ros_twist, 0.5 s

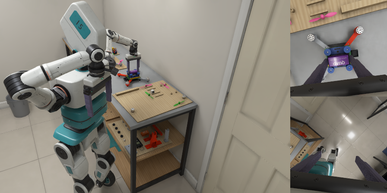R 318 -194 403, 0 0 -100, 0 -100 0, 128. L -46 748 84, 0 0 -100, -59 -81 0, 80. Base. Camera 881 -875 1020, -37 75 -54, 89 46 3

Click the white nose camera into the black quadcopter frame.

right_twist: {linear: {x: 0.000, y: 0.000, z: 0.000}, angular: {x: 0.00, y: 0.00, z: 0.00}}
right_gripper: {position: 0.128}
left_twist: {linear: {x: 0.000, y: 0.000, z: 0.031}, angular: {x: 0.00, y: 0.00, z: 0.00}}
left_gripper: {position: 0.080}
cmd_vel: {linear: {x: 0.000, y: 0.000}, angular: {z: 0.000}}
